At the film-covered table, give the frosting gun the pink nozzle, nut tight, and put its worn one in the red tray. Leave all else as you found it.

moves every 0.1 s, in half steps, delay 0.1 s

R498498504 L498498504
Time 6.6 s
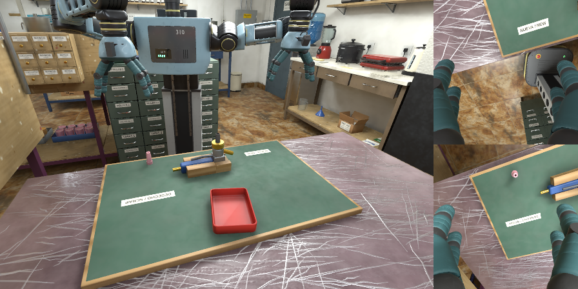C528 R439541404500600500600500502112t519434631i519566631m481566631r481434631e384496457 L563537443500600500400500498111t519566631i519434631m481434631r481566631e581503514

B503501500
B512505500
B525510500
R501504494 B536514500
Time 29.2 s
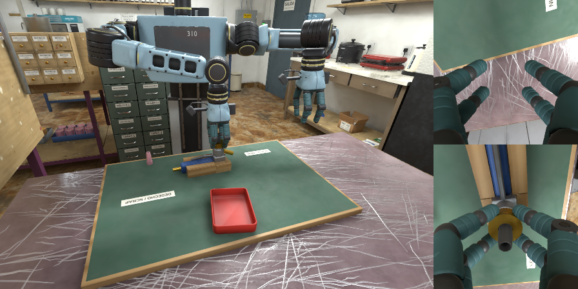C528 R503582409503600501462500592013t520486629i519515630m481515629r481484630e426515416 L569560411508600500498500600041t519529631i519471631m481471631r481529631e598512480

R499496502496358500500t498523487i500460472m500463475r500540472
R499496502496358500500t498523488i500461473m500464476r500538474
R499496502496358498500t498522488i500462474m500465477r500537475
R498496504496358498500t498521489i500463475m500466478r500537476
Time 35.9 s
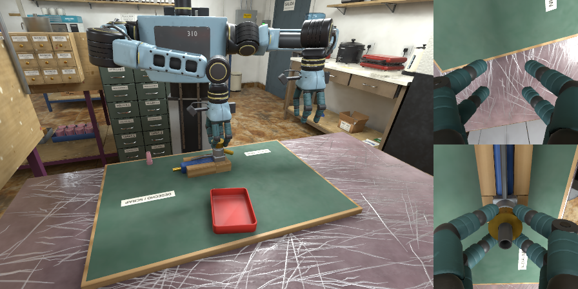C528 R503582409502600502451500587014t520485629i519516630m481514629r481484630e427515416 L570560411508600500498500600041t519529631i519471631m481471631r481529631e598512480

R499496502496360498500t498524487i500460470m500462472r500540471
R498496504496358498500t498523488i500460472m500463474r500539473
R498496504496358498500i500461472
R498496504496360498500
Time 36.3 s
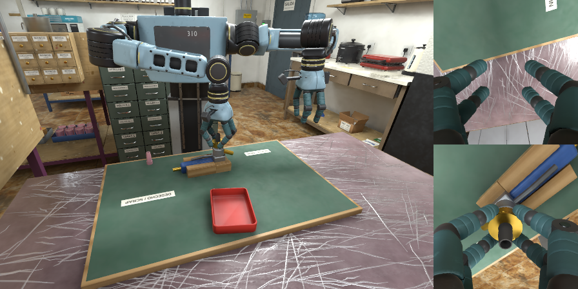C528 R503582409502600501402502521014t520485629i519515630m481514629r481484630e427515416 L569560411508600500498500600041t519529631i519471631m481471631r481529631e598512480

R499496502498360499500t498522489i500462473m500464475r500538474
R499496502498360499500
R499496502498360499500m500464476
R498496504498360499500i501462474
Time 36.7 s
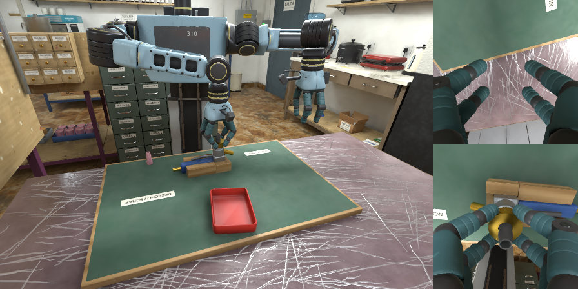C528 R503582409502600501419502441014t520485629i519515630m481514629r481484630e427515416 L569560411508600500498500600041t519529631i519471631m481471631r481529631e598512480

R498496504496358498500
R498496504498358499500
R498496504498360499500
R498496504498360499500
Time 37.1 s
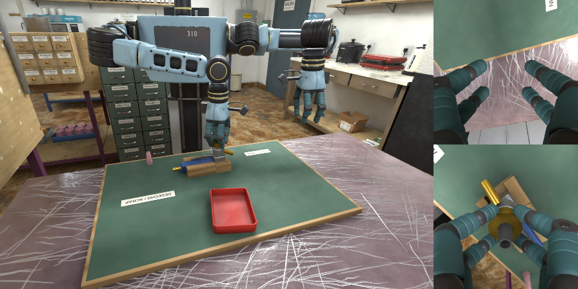C528 R503582409502600501491501400014t520485629i519515630m481514629r481484630e427515416 L570560411508600500498500600041t519529631i519471631m481471631r481529631e598512480

R498496504498360499500
R496496503498360499500
R496496503498360499500
R498496504498366499500
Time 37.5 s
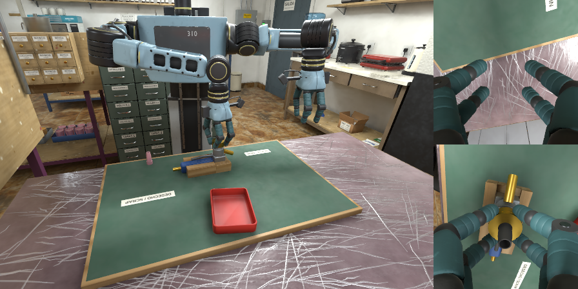C528 R503582409502600501568499427014t520485629i519515630m481514629r481484630e427515416 L570560411508600500498500600041t519529631i519471631m481471631r481529631e598512480

R498496504498406499500
R499492502
R497488501500486500500
R496486503t498519491i501464476m501467479r501536477
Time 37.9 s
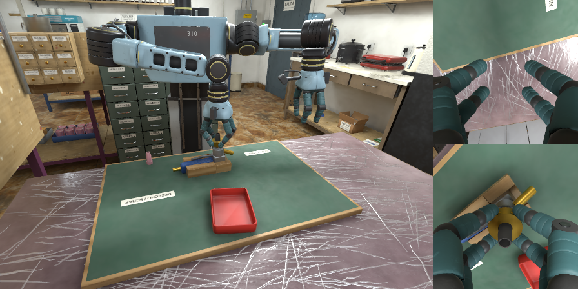C528 R503581409502600501595498470014t520485629i519515630m481514629r481484630e427514416 L570560411508600500498500600041t519529631i519471631m481471631r481529631e598512480

Rt498513495i501471484m501474486r501529484
Ri501472484m501474486r501528484
Ri501471483m501474486r501529483
R499498502i501471483m501474486r501529483
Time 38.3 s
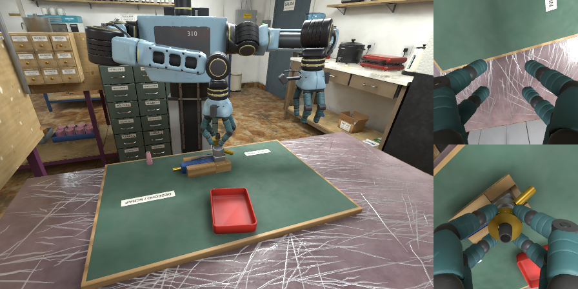C528 R503580409502600501596498471015t520484629i519515630m481515629r481484630e426514416 L570560411508600500498500600041t519529631i519471631m481471631r481529631e598512480

Ri501471484m501475487r501529484
R499494502i501472484m502475487r501529484
R496482503i502472484m502475487r502529484
R496466503i502472484m502475487r502529484 L496498503
R496450503i502472484m502475487r502529484 L480500503
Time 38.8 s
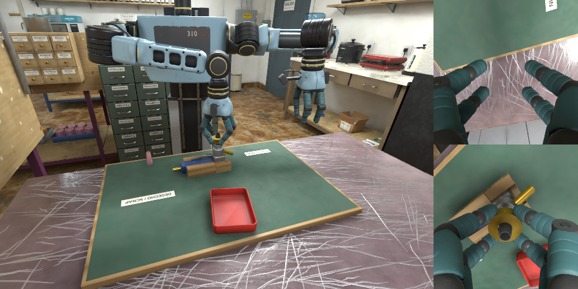C528 R503577409502600501596498471015t520484629i519516630m481515630r481484630e426513416 L570560411508600500498500600041t519529631i519471631m481471631r481529631e598512480

R496436500i502472484m502475487r502529484 L460504503
R483418493t498517493i502468481m502471484r502532481 L428508502
R467406482t498520491i502465477m502468480r502536477 L402512499
R436424463t498522489i501462473m502465477r501539473 L380514499
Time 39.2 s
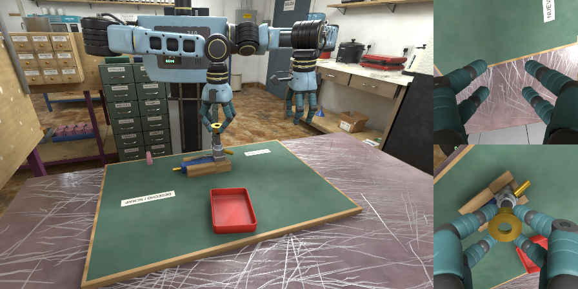C528 R501564408502600501596498470015t520484629i519515630m481514629r481484630e423507416 L560561411509600500498500600041t519529631i519471631m481471631r481529631e597508475

R409454446500506500500i502462473m502465477r502538473 L368516499
R389482433500528500500i502462474m502465477r502538474 L364516499
R384494428502554501500i502463474m502465477r502538474 L364518499
R383498427501574503500i502463474m502465477r502538474 L365518502
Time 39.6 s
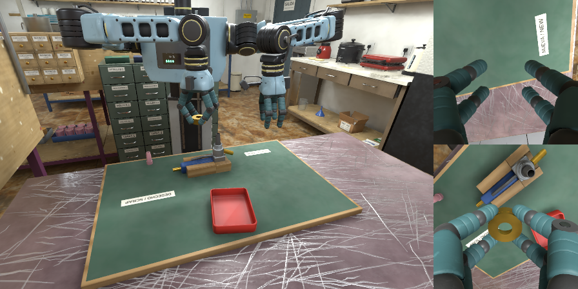C528 R484559397503600501591498458015t520484629i519515630m481514629r481484630e408505415 L537564410510600501498500600041t519529631i519471631m481471631r481529631e591498458

R384498428501582503500i502463474m502465477r502538474 L367518503
R383498430500582504500i502463474m502465477r502538474 L371520503
R383498430500582504500t498521490i502463474m502465477r502538474 L379524500e413478409
R383498430500582504500i502463474m502465478r502538474 L404528500
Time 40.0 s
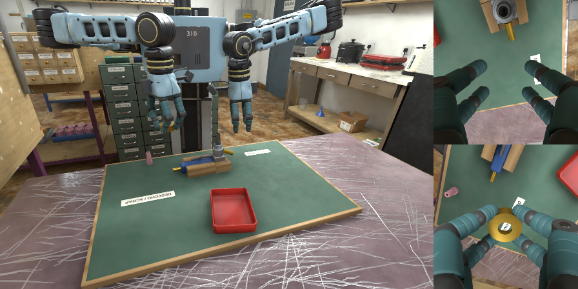C528 R464559384501600501560500420015t520484629i519515630m481514629r481484630e395505417 L515568410510600501498500600041t519529631i519471631m481471631r481529631e577493440

R384498428498580504500i502463474m502465478r502538474 L436530500
R384498428498568504500i502463474m502465478r502538474 L468522501
R386498429499552502500i502463474m502465478r502538474
R390498431499532502500i502463474m502465478r502538474e471498512
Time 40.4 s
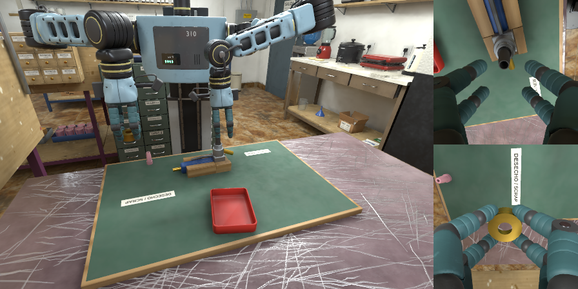C528 R444559370500600500521500402015t520484629i519515630m481514629r481484630e386505419 L507572409509600500498500600041t519529631i519471631m481471631r481529631e570492434

R396498436i502463474m502466478r502538474e479496509
R414498449i502463474m502466478r502538474
R436500463i502463474m502466478r502538474
R464498478i502463474m502466478r502538474
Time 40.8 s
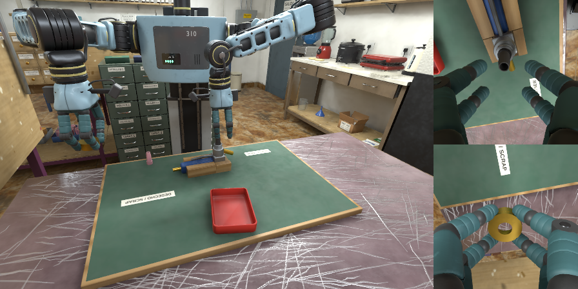C528 R428559360500600500514500401015t520484629i519515630m481514629r481484630e382505421 L507572409508600500498500600041t519529631i519471631m481471631r481529631e571493434

Ri502463474m502465478r502538474 L501498503
Ri502463474m502465478r502538473
Ri502463474m502466478r502538473
Ri502463474m502466478r502538473
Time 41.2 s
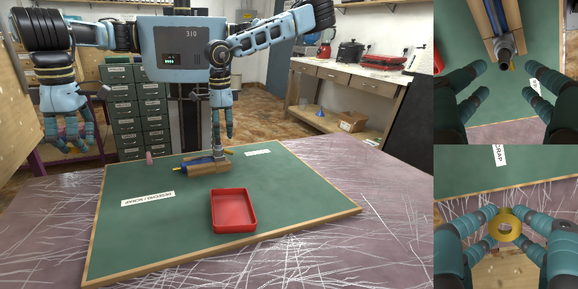C528 R426559359500600500514500401015t520484629i519515630m481514629r481484630e382505421 L507572410508600500498500600041t519529631i519471631m481471631r481529631e571492434

Ri502463474m502466478r502538473
Ri502462474m502465478r502538473
Ri502462474m502465478r502538473
R503498504i502462474m502465478r502538473 L502500501
Ri502462474m502465478r502538473
Ri502462474m502466478r502538473
Ri502462474m502466478r502538473
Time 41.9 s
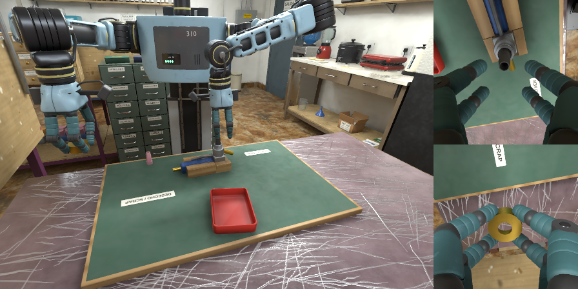C528 R427559359500600500514500401015t520484629i519515630m481514629r481484630e382505421 L507572409508600500498500600041t519529631i519471631m481471631r481529631e571493434

Ri502462474m502466478r502538473
Ri502462474m502465478r502538473
Ri502462473m502465477r502538472 L501506503t500488500i500512500m500512500r500488500
Ri502462473m502465477r502538472 L504516500
Ri502462473m502466477r502538472 L504524500t500488500i500512500m500512500r500488500
Ri502462473m503465477r502538472 L504526500498500499500t500495499i500507498m500507498r500493498
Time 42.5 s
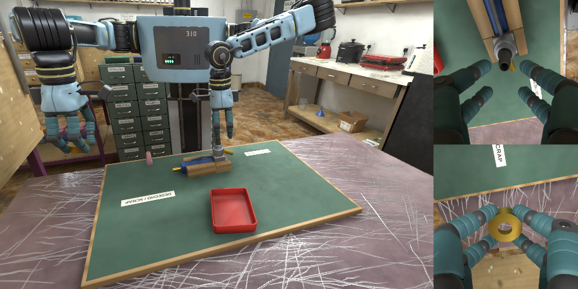C528 R427559359500600500514500401015t520484629i519515630m481514629r481484630e382505421 L507574409508600500498500600022t519519631i519480631m481480631r481520631e571494433

Ri502462473m503465477r502539472 L502520501t500482492i500527487m500527487r500473487
Ri502462473m503465477r502539472 Lt500495498i500508497m500508497r500492497
Ri502462473m503465477r502539472 Lt500482491i500527485m500525486r500475486
Ri502462473m503465477r502539472 Lt500469480i500543465m500535470r500465470
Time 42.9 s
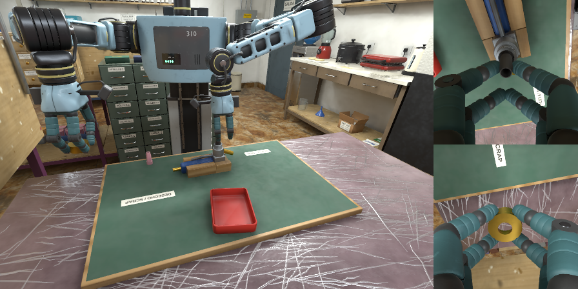C528 R427559359500600500514500401015t520484629i519515630m481514629r481484630e382505421 L508577409509600500498501600010t519513629i519487629m481494627r481506627e570495433

Ri502462473m503465477r502539472 Lt500464473i500548453m500541458r500459458
Ri503462473m503465477r502539472
Ri503462473m503465477r502539472 Lt500465474
Ri503462473m503465477r503539472
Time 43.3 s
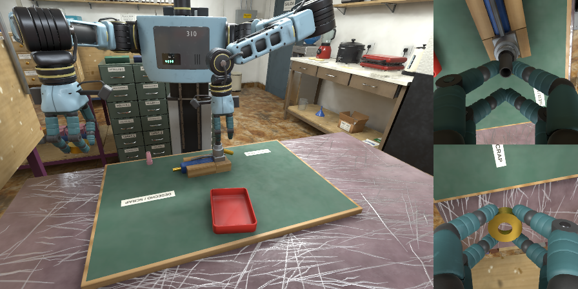C528 R427559359500600500514500401015t520484629i519515630m481514629r481484630e382505421 L508577409509600499498501600007t518512628i519488629m481496626r481504626e571495433

Ri503462473m503465477r503539472
Ri503462473m503465477r503539472
Ri503462473m503465477r503539472
Ri503462473m503465477r503539472
Ri503462473m503465477r503539472 L498500499500518500500
Ri503462473m503465477r503539472 L498500495502548501500
Ri503462473m503465478r503539472 L497500489502582501500e498500499
Ri503462473m503465478r503539472 L493498487504608500500e499502497
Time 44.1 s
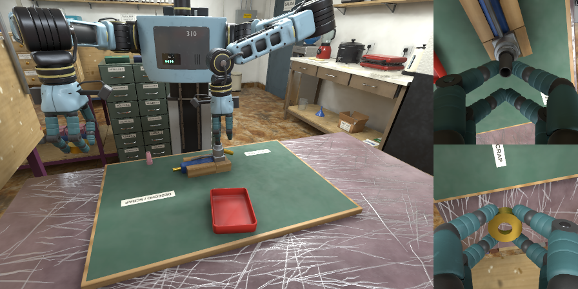C528 R427559359500600500514500401015t520484629i519515630m481514629r481484630e382505421 L508577408508600498521500598007t518512628i519488629m481496626r481504626e571495433

Ri503462473m503465478r503539472 L492498486504624500500e497500496
Ri503462473m503465478r503539472 L489496487504630502500t500467477i500546456m500538462r500462462e501506498
Ri503462473m503465478r503539472 L485494490504632502500t500470481i500543462m500535468r500465468e501504498
Ri503462473m503465478r503539472 L483492493504632502500e501506498
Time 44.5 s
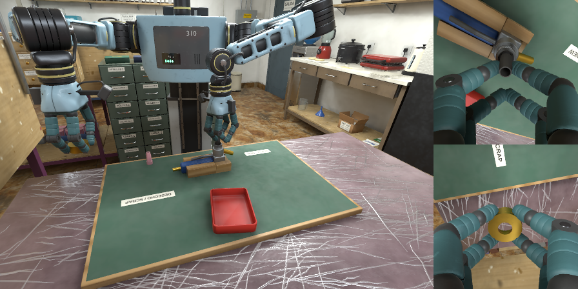C528 R427559359500600500514500401015t520484629i519515630m481514630r481484630e382505421 L506577405505600496582499557007t518512628i519488629m481496627r481504627e571495433

Ri503462473m503465478r503539472 L481492497504632502500t500467477i500546455m500538462r500462462e499504497
Ri503462473m503465478r503539472 L481492501504632502500t500466475i500547452m500539459r500461459e499506497
Ri503462473m503465478r503539472 L481490506504628502500e499504497
Ri503462473m503465478r503539472 L483490507504622502500e497504496
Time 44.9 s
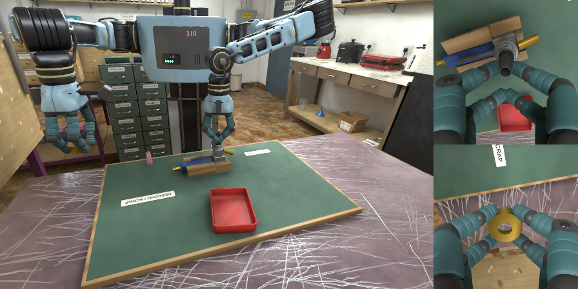C528 R427559359500600500514500401015t520484629i519515630m481514630r481484630e382505421 L502576405500600496598499482007t518512628i519488629m481496626r481504626e570496432

Ri503462473m503465478r503539472 L487484507502594501500e496498498
Ri503462473m503465478r503539472 L493478505502556501500
Rt497520491i503462473m503465478r503539472 L496478503
Ri503462473m503466478r503539472 L499488502500506500500
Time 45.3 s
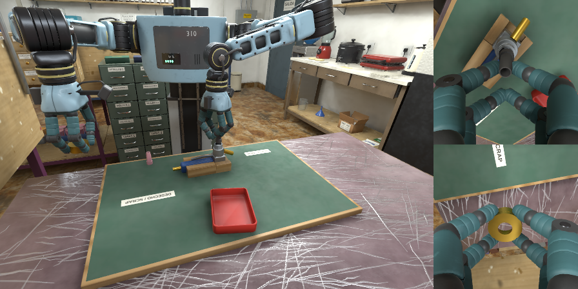C528 R427559359500600500514500401015t519484629i519515630m481514630r481484630e382505421 L501573405498600498582500443007t518512628i519488629m481496626r481504626e570496433

Ri503462473m503465478r503539472
Ri503462473m503465478r503539472 Lt500467477i500546455m500538462r500462462
Ri503462473m503465478r503539472 Lt500471482i500542464m500534470r500466470
Ri503462473m503465478r503539472 Lt500476487i499537472m500529478r500471478
Ri503462473m503465478r503539472 L502494496500498500500t501481491i499531480m500522485r500478485
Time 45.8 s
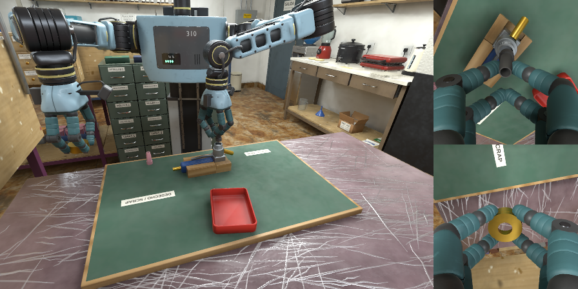C528 R427559359500600500514500401015t519484629i519515630m481514630r481484630e382505421 L501572405498600498582500442007t518512629i519488629m481495627r481505627e570495433

Ri503462473m503465478r503539472 L504488484500496500500t500484494i499527485m500518490r500482490
Ri503462473m503465478r503539472 L509490459498486499500t500484493i499527485m500518489r500482489
Ri503462473m503465478r503539472 L515504431497472501500
Ri503462473m503465478r503539472 L520520404496456500500
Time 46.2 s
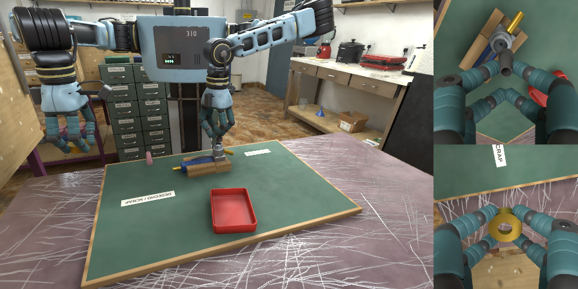C528 R427559359500600500514500401015t519484629i519515630m481514630r481484630e382505421 L502571399498600497586500448008t519513629i519488629m481495627r481505627e570496432

Ri503462473m503465478r503539472 L525530391496446500500t500481491i499529482m500521487r500479487e470518475
Ri503462473m503465478r503539472 L527536383496442500500t500478488i499534477m500526482r500474482e463520471
Ri503462473m503465478r503539472 L527538380493440501500t500474485i499538472m500530477r500470477e456526467
Ri503462473m503465478r503539472 L527542383493440501500t500471482i499541466m500533472r500467472e454530468
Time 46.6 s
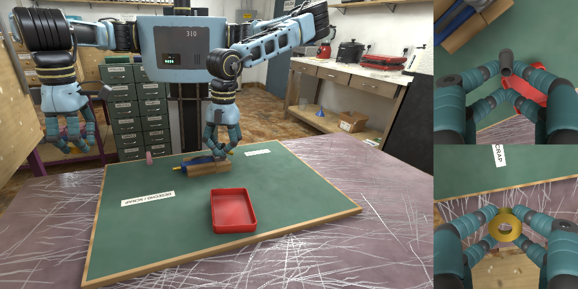C528 R427559359499600500514500401015t519484629i519515630m481514630r481484630e382505421 L506577379499600495598500479008t519512629i519488629m481495627r481505627e564499427

Ri503462473m503465478r503539472 L527542383493440501500t500469479i500544460m500536466r500464466e446536466
Rt498521491i503462473m503465478r503539472 L527548387493448501500t500466476i500546454m500539461r500461461e439546465
Ri503462473m503465478r503539472 L523554394493462501500e434554466
Ri503462473m503465478r503539472 L518558417495476502500i500547453m500539460r500461460e441556475
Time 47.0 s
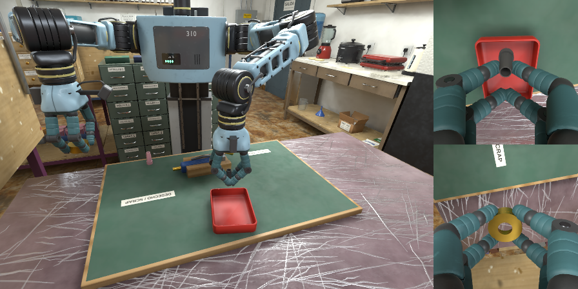C528 R427559359499600500514500401015t519484630i519515630m481514630r481484630e382504421 L511586359501600493599500510007t518512629i519488629m481496627r481504627e554507421

Ri503462473m503466478r503539472 L512554445e451548482
Rt498520491i503463474m504466479r503538473 L508544473
Ri503463474m504467479r503538473 L503532490
Ri503463474m504467479r503538473 L502520501
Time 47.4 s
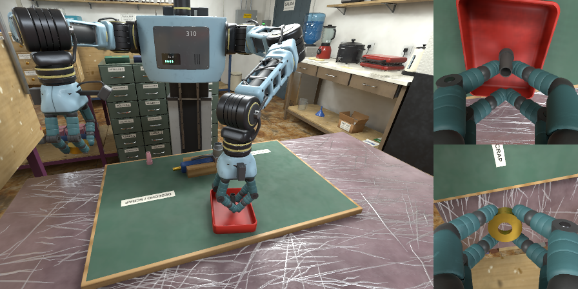C528 R427559359500600500514500401015t519484630i519515630m481514630r481484630e382505421 L513594351501600492599501515007t518512629i519489629m481496627r481504627e548513419

R501498503i503463474m504467479r503538473 L501510503t500470481i499543462m500535468r500465468
Ri503463474m504467479r503538473 L501502503498500499500t500475486i499539470m500530476r500470476
Ri503463474m504467479r503538473 Lt500480490i499533478m500524483r500476483
Ri503463474m504467479r503538473 Lt500477488i499536474m500527480r500473480
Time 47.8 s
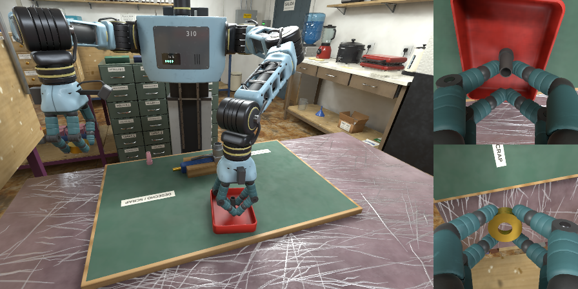C528 R427559359500600500514500401015t519484630i519515630m481514630r481484630e382505421 L513595351501600491599500515007t518512629i519488629m481495627r481505627e548514419

Ri503463474m504467479r503538473 Lt500473484i499540468m500532474r500468474
Ri503463474m504467479r503538473 Lt500486493i500523487m500518489r500482489
Ri503463474m504467479r503538473 Lt500501500i500499500m500499500r500501500
Ri503463474m504467480r503538473 L501500503t500502500i500498500m500498500r500502500
Ri503463474m504467480r503538473 L501498503t500504500i500496500m500496500r500504500
Ri503463474m504467480r503538473 L501496503t500511501i500489501m500487502r500513502
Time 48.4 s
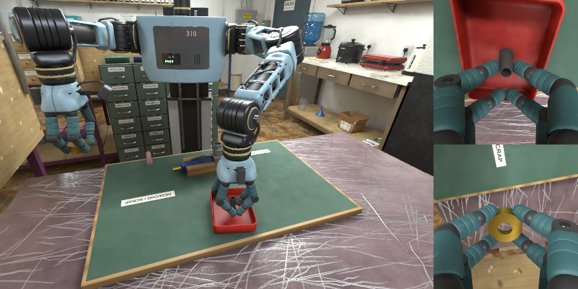C528 R427559359500600500514500401015t519484630i519515630m481514630r481484630e382505421 L513595351501600491599500515013t518515629i519485630m481492628r481508628e548514419

Ri503463474m504467480r503538473 L501492503t500520501i500481501m500479503r500521503
Ri503463474m504467480r503538473 L500482504t500514501i500485501m500480503r500520503
Ri503463474m504467480r503538473 L497468505m500486502r500514502
Ri503463474m504467480r503538473 L483454518m500492501r500508501
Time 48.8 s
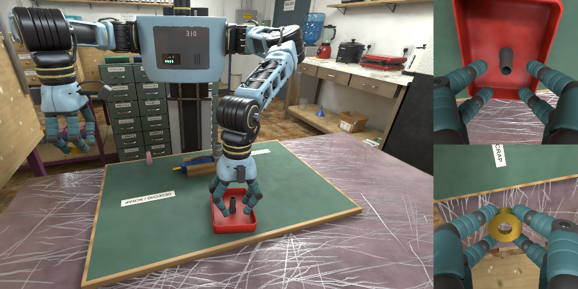C528 R427559359500600500514500401015t519484630i519515630m481514630r481484630e382505421 L513593351501600491599500515046t518532630i519470631m481472631r481528631e549513419

Ri503463474m504467480r503538473 L459446537
Ri503463474m504467480r503538473 L432450558500510500500
Ri503463474m504467480r503538473 L413464576500524500500e496462503
Ri503463474m504467480r503538473 L403478586502538501500m500499500r500501500
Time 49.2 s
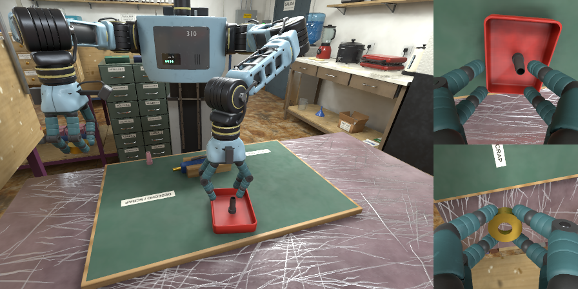C528 R427559359500600500514500401015t519484630i519515630m481514630r481484630e382505421 L503585359501600490599500510047t518532631i519469631m481469631r481531631e550506420

Ri503463474m504467480r503538473 L399488589502546501500
Ri503463474m504467480r503538473 L398492590503548499500
Ri503463474m504467480r503538473 L397494589501548498500
Ri503463474m504467480r503538473 L398494588500548500500e453490490
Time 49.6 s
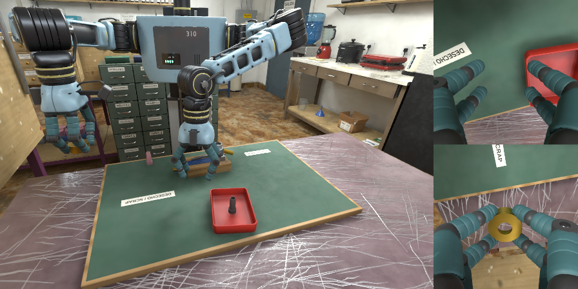C528 R427559359500600500514500401015t519484630i519515630m481514630r481484630e382505421 L485583374499600491598499483047t518532631i519468631m481468631r481532631e546503419

Ri503463474m504467480r503538473 L398494588502548501500
Ri503463474m504467480r503538473 L399494589502548501500
Ri503463474m504467480r503538473 L398494590502546501500
Ri503463474m504467480r503538473 L399496589502546501500
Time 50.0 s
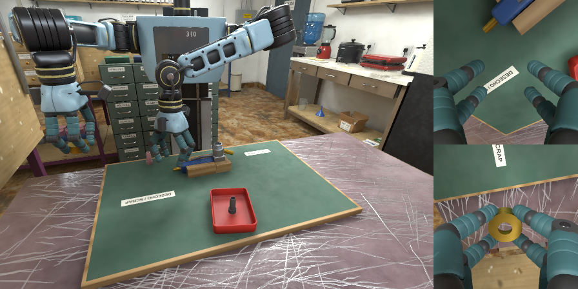C528 R427559359500600500514500401015t519484630i519515630m481514630r481484630e382505421 L467582389497600492589499455047t518532631i519468631m481468631r481532631e537502417

Ri503463474m504467480r503538473 L399498589502546501500e425506496
Ri503463474m504467480r503538473 L403504586502542501500e423506499
Ri503463474m504467480r503538473 L408514582500534500500e421512503
Ri503463474m504467480r503538472 L427526567500524500500e432522504
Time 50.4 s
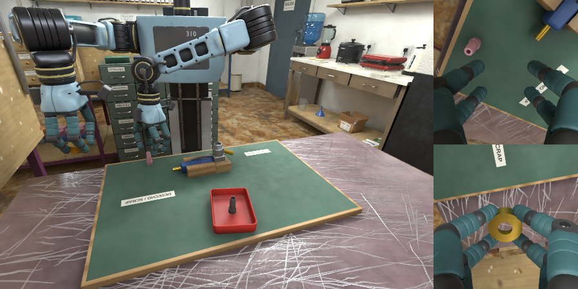C528 R426559359500600500514500401015t519484630i519515630m481514630r481484630e382505421 L449583403495600494575499434047t518532631i519468631m481468631r481532631e524503417

Ri503463474m504467480r503538472 L454538543e452524504
Ri503463474m504467480r503538472 L479536523
Ri503463474m504467480r503538473 L493522508501500503500
Ri503463474m504467480r503538472
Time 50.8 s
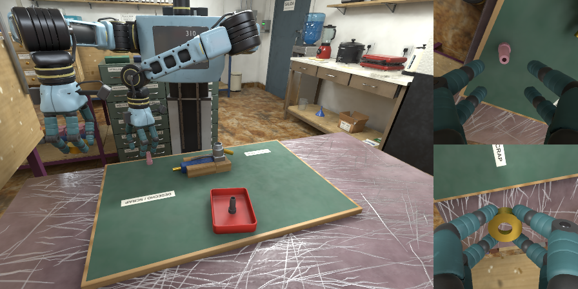C528 R426559359500600500514500401015t519484630i519515630m481514630r481484630e382504421 L443589409495600494572499430047t518532631i519468631m481468631r481532631e517506418

Ri503463474m504467480r503538472
Ri503463474m504467480r503538472
Ri503463474m504467480r503538472
Ri503463474m504467480r503538472
Ri503463474m504467480r503538472 L504498502
Ri503463474m504467480r503538472
Ri503463474m504467480r503538472 L504498502
Ri503463474m504467480r503538472
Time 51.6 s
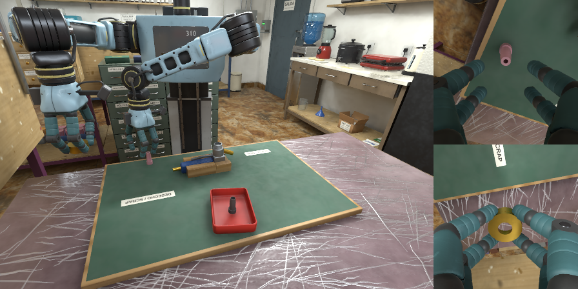C528 R426559359500600500514500401015t519484630i519515630m481514630r481484630e382505421 L443589409494600494572500430047t518532631i519468631m481468631r481532631e517506417

Ri503463474m504467480r503538472
Ri503463474m504467480r503538472
Ri503463474m504467480r503538472
Ri503463474m504467480r503538472 L504502502t500495501i500505501m500506500r500494500
Ri503463474m504467480r503538472 L502514501t500488501i500512501m500512500r500488500
Ri503463474m504467480r503538472 L497530501i500512500m500512500r500488500
Ri503463474m504467480r503538472 L497542501499500502500t500487500i500513500m500512500r500488500
Ri503463474m504467480r503538472 L499544502t500496499i500504499m500504499r500496499
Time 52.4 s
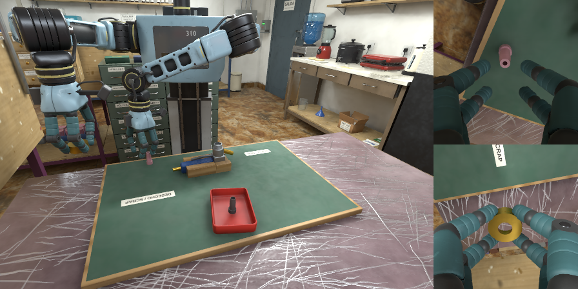C528 R426559359500600500514500401015t519484630i519515630m481514630r481484630e382504421 L443592409494600494572500430026t518521632i519479631m481479631r481522631e516509417

Ri503463474m504467480r503538472 L502532501t500487495i500519493m500518493r500482493
Ri503463474m504467480r503538472 L502520501t500495500i500505500m500505500r500495500
Ri504463474m504467480r503538472 Lt500500501i500500501
Ri504463474m504467480r503538472 Lt500498500i500505499m500501501r500499501
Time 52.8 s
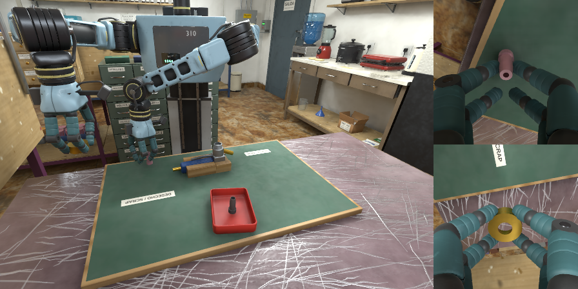C528 R426559359500600500514500401015t519484630i519515630m481514630r481484630e382504421 L442597408494600494572500430011t518514631i519486630m481490629r481510629e516512418

Ri504463474m504467480r503538472 Lt500481490i500530483m500526485r500474485
Ri504463474m504467480r503538472 L503500504t500469479i500544463m500541465r500459465
Ri504463474m504467480r503538472 Lt500469478i500543462m500537466r500463466
Ri504463474m504467480r503538472 Lt500470481i500543464m500535470r500465470
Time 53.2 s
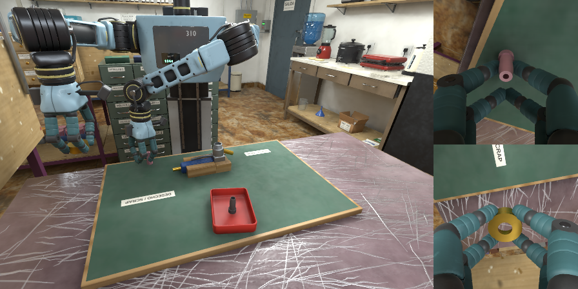C528 R426559359500600500514500401015t519484630i519515630m481514630r481484630e382505421 L442598408494600494572500430007t518512629i519488630m481495627r481505627e516512418

Ri504463474m504467480r503538472 Lt500470481i500544462m500536468r500464468
Ri504463474m504467480r503538472 Lt500469480i500545460m500537466r500463466
Ri504463474m504467480r503538472 Lt500470480
Ri504463474m504467480r503538472 Lm500536467r500464467
Ri504463474m504467480r503538472 Li500544461
Ri504463474m504467480r503538472 L502496501
Ri504463474m504467480r503538472 L506482501
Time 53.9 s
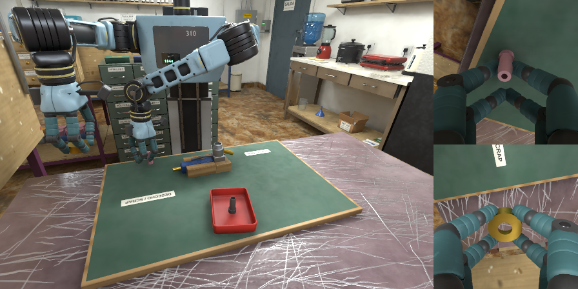C528 R426559359500600500514500401015t519484630i519515630m481514630r481484630e382504421 L442598409494600494572500430007t518511629i519488630m481496627r481505627e516512417

Ri504463474m504467480r503538472 L513464500
Ri504463473m504467480r503538471 L543446501500494500500e546456495
Ri504463473m504467480r503538471 L574438497500490500500
Ri504463473m504467480r503538471 L605438496500484500500
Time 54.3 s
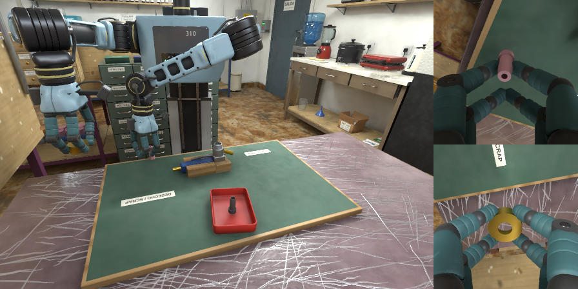C528 R426559359500600500514500401015t519484630i519515630m481514630r481485629e382505421 L448590408494600493574500432007t518511629i519488630m481496627r481505627e522505417

Ri504462473m504467480r503538471 L622442494500482500500
Ri504462473m504466479r503539471 L631450494500480500500
Ri504462472m504466479r503539471 L634454493501478498500e626460528
Ri504462472m504467479r503539471 L635456491501478498500e620464538
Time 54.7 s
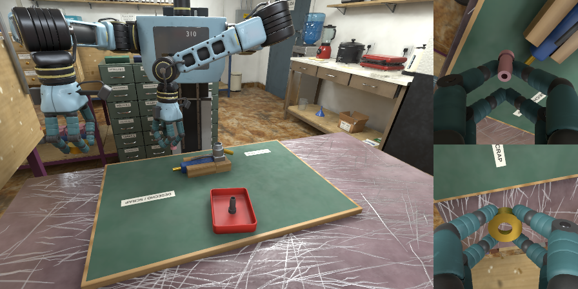C528 R427559359500600500514500401015t519484630i519515630m481514630r481485629e382505421 L470581407494599492581500441007t518511629i519488630m481496627r481505627e544498419

Ri504462473m504467480r503539471 L635454491501480498500e621470550
Ri504462473m504467480r503539471 L631458494501484498500e619480558
Ri504462473m504467480r503539471 L624466494501486498500e610492562
Ri504462473m504467480r503538471 L598482496e581500551
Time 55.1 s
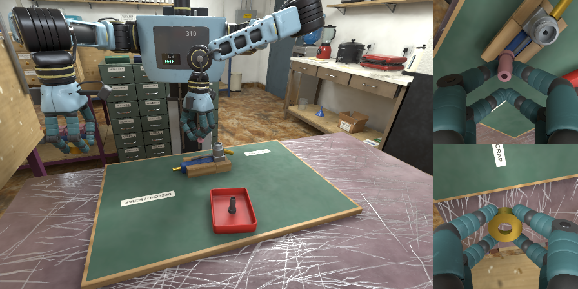C528 R427559359500600500514500401015t519484630i519515630m481514630r481485629e382505421 L492574405494599492587501450007t518511629i519488630m481496627r481505627e565494429

Ri504462473m504467480r503538471 L570496497e553508536
Ri504462473m504467480r503538471 L537502499e524504518
Ri504462473m504467480r503538471
Ri504462473m504467480r503539471 Lt500470481i500545460
